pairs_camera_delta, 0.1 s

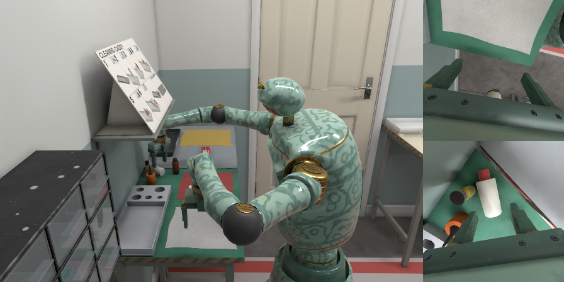R -257 105 1628, -6 89 46, 59 -34 73, 61. L -23 270 1074, 3 92 39, 100 -2 -4, 110. Base. Camera 788, -3 -92 -39

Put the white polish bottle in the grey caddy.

R: position x=-4 y=+19 z=+7 rotation rx=+0.0 ry=+0.4 rz=+0.1 | L: position x=+0 y=+0 z=+0 | base forward=+0 left=+0 turn_left=+0.0
